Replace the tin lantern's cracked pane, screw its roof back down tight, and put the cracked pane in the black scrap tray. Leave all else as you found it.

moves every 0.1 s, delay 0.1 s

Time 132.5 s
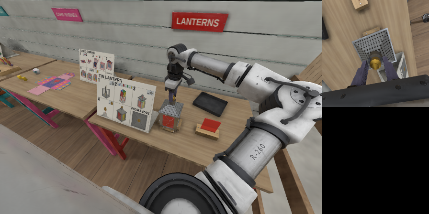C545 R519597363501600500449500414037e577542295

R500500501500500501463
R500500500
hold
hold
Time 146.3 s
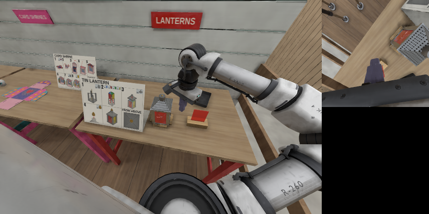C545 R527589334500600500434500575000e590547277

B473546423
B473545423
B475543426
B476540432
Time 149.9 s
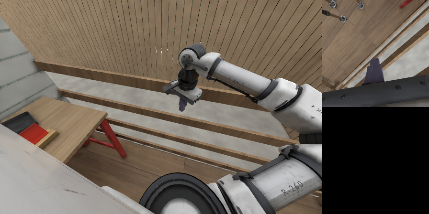C545 R527589334500600500434500575000e588547277

B500500414
B500500416
B500500418
B500500420
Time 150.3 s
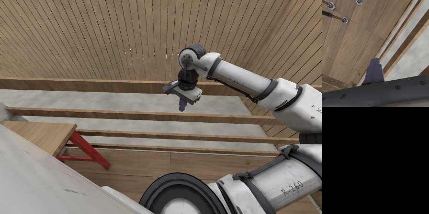C545 R527589334500600500434500575000e588547276

B500500424
B500500427
B500500432
B500500436
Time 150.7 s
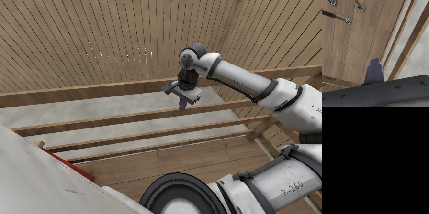C545 R527589334500600500434500575000e588547276

B500500441
B500500445
B500500450
B500500455
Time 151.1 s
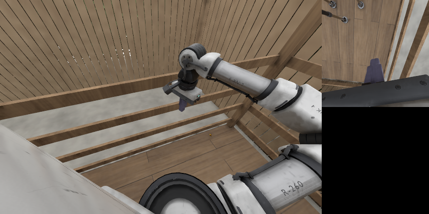C545 R527589334500600500434500575000e589547275

B500500461
B500500467
B500500473
B500500479
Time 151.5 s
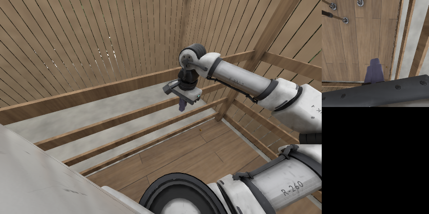C545 R527589334500600500434500575000e590547273

B500500485
B500500491
hold
hold
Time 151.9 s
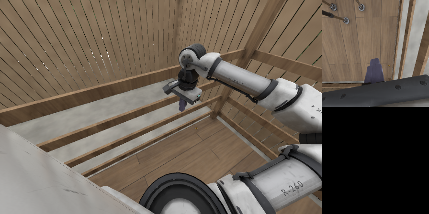C545 R527589334500600500434500575000e590547274

hold
B501500500
B505498500
B512495500
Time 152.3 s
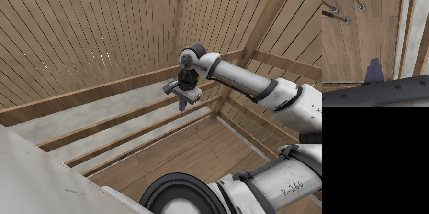C545 R527589334500600500434500575000e590547273

B521492500
B529489499
B536486500
B542483500
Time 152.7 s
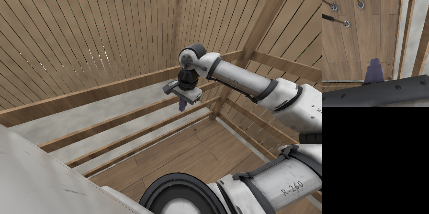C545 R527589334500600500434500575000e589547272

B548481500
B554479500
B559477500
B563476500
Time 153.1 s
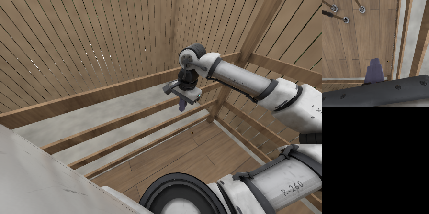C545 R527589334500600500434500575000e588547271

B566474500
B569473500
B571472500
B572472500
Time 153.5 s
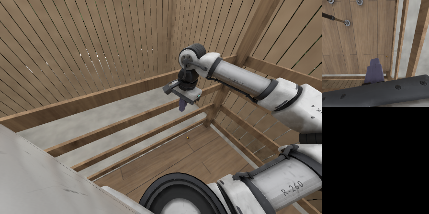C545 R527589334500600500434500575000e588547271

B572472500
B572473500
B570473500
B567474500
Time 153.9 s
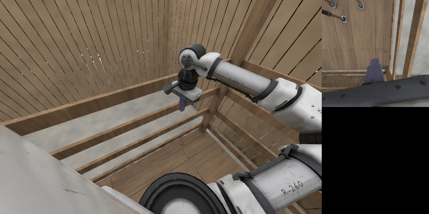C545 R527589334500600500434500575000e590547273

B563475500
B560477500
B555479500
B549481500
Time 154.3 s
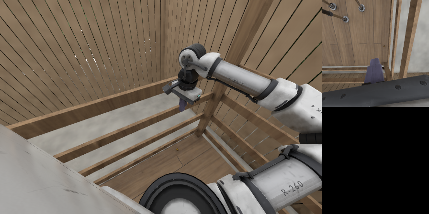C545 R527589334500600500434500575000e588547271

B543483500
B537486500
B530489500
B522491500
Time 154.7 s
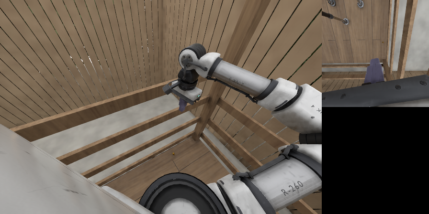C546 R527589334500600500434500575000e589547272

B514494500
hold
hold
hold
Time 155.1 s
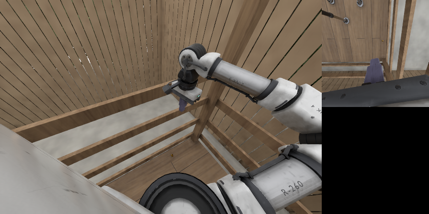C546 R527589334500600500434500575000e590547273

hold
hold
hold
hold
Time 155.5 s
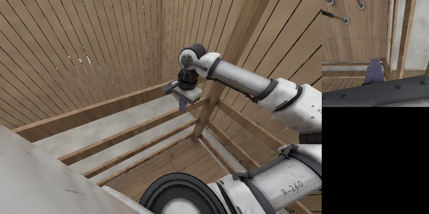C545 R527589334500600500434500575000e590547273

hold
R500502500
R500504500e500504500
R500508500e500508500
R500511500e500512500
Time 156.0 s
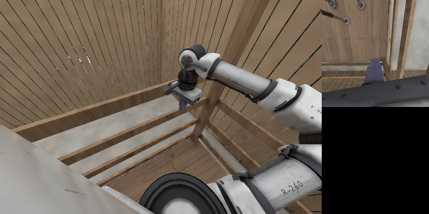C545 R527590334500600500434500575000e590547273

R500515500e500515500
R500518500e500519500
R500521500e500521500
R500524500e500523500
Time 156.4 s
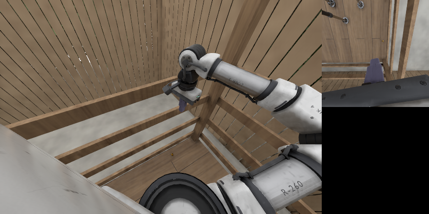C545 R527590334500600500434500575000e590546273

R500527500e501525500
R500526500e501524500
R500523500e500522500
R500522500e500522500
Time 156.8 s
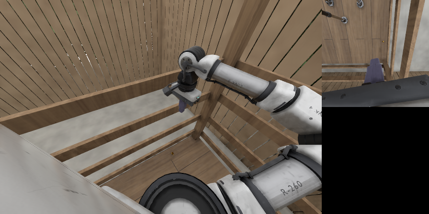C545 R527591334500600500434500575000e591547273

R500522500e500522500
R500521501e500521500
R500521500e500521500
R500521500e500521500
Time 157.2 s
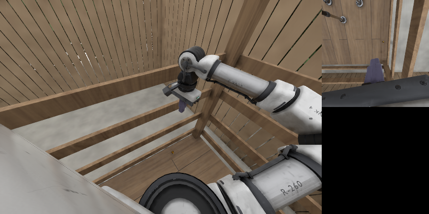C545 R527591334500600500434500575000e591548273

R500522500e500521500
R500521500e500521500
R500521500e500521500
R500520500e500521500
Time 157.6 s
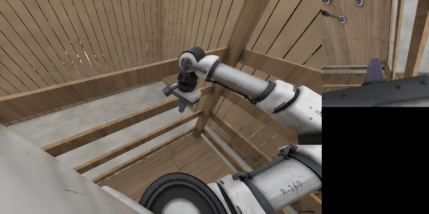C545 R527591334500600500434500575000e591547273

R500521500e500521500
R500521500e500521500
R500521500e500521500
R500521500e500521500
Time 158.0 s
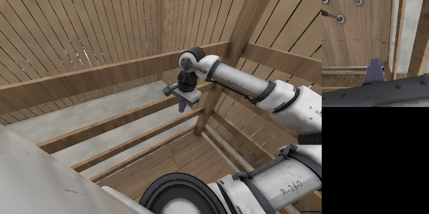C545 R527591334500600500434500575000e591547274

R500520500e500520500
R500520500e500520500
R500520500e500521500
R500521500e500522500
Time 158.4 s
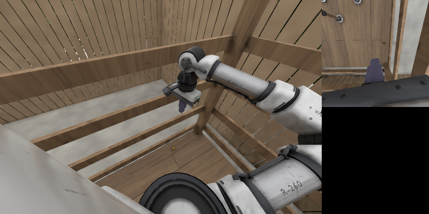C545 R527591334500600500434500575000e591547274

R500521500e500522500
R500521500e500521500
R500521500e500521500
R500521500e500521500
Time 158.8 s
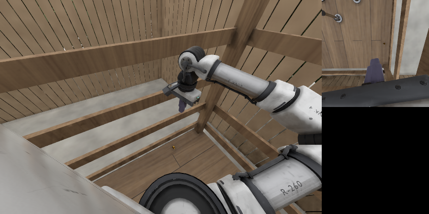C545 R527591334500600500434500575000e591547274

R500521500e500521500
R500520500e500520500
R500520500e500520500
R500521500e500521500
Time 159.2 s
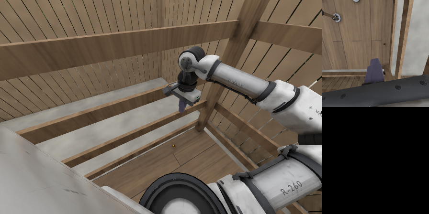C545 R527591334500600500434500575000e591547274

R500522500e500522500
R500522500e500522500
R500522500e500521500
R500520500e500520500
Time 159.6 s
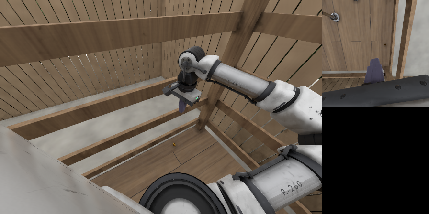C545 R527591334500600500434500575000e591547274

R500519500e500519500
R500518500e500519500
R500520500e500520500
R500521500e500521500
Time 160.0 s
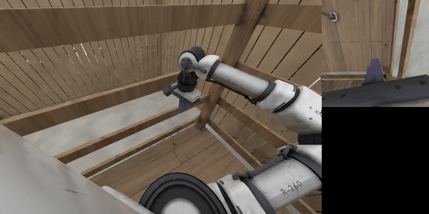C545 R527591334500600500434500575000e591547274

R500521500e500521500
R500520500e500520500
R500520500e500520500
R500518500e499519500
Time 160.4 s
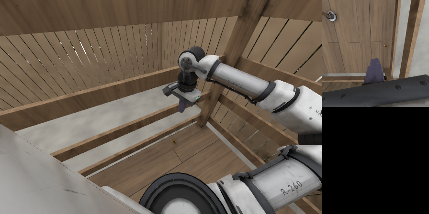C545 R527591334500600500434500575000e591547274

R500515500e499519500
R500511500e499514500
R500508500e499509500
hold
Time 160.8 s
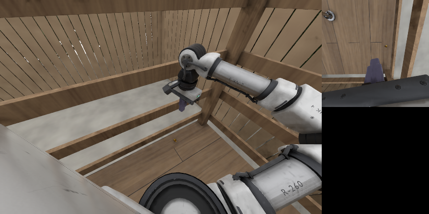C545 R527589334500600500434500575000e590547273

hold
hold
hold
hold
R500503500500501500540
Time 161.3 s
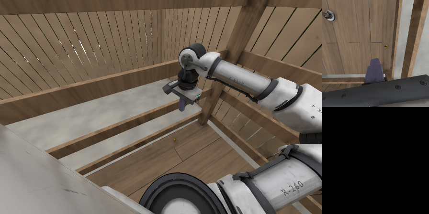C545 R527589334500600500434500575000e590547273

R501511501500504502540
R503522503501508504540
R505537504501513507540
R506548505502517509534
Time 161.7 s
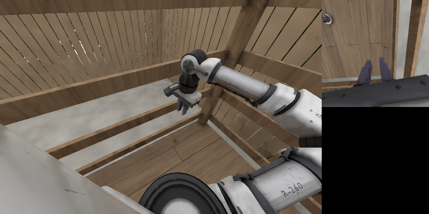C545 R528595335497600501440498580028e591550272

R507555506502520511500
R507556507502521511500
R507557507502521511500
R507556507503521511500
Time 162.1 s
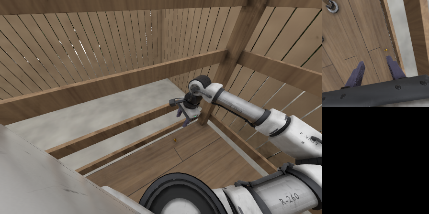C545 R530617338483598505465489593055e597564266

R507556507503521511500
R508556507502521511500
R508557508502521511500
R508556508502521511500
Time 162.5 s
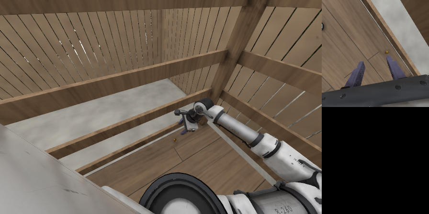C545 R533639340471594515496483598055e599581257

R508556509502521511500
R508555511502522511500
R507556513503522510500
R507555515503521510500e485547484
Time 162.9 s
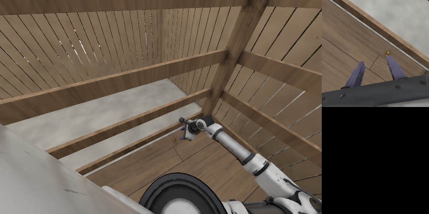C545 R536662345463589528528482594055e597598249

R506555517502519510500e483546489
R505554519502517509500e481543495
R505554521502516508500e480540500
R505553522502516507500e478539503
